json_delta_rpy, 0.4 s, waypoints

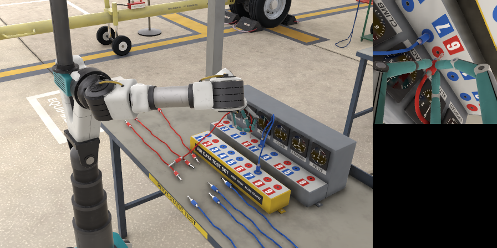R 668 -210 146, 51 -4 -86, -39 88 -27, 9, tips 0 -12 198, 6 4 198, -12 9 199. Base. Camera -408 -1311 1020, 49 72 -49, 83 -56 1

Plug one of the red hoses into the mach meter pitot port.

{"arm": {"position": {"x": 27.7, "y": -1.4, "z": -9.1}, "rotation": {"roll": 0.8, "pitch": -0.8, "yaw": 0.3}, "grip": 0.00, "thumb": {"thumb_x": 0.0, "thumb_y": 5.2, "thumb_z": -1.7}, "index": {"index_x": -3.5, "index_y": -2.6, "index_z": -1.5}, "middle": {"middle_x": 6.1, "middle_y": -5.5, "middle_z": -2.5}}, "base": {"forward": 0.2, "left": 0.0, "turn_left": 0.0}}
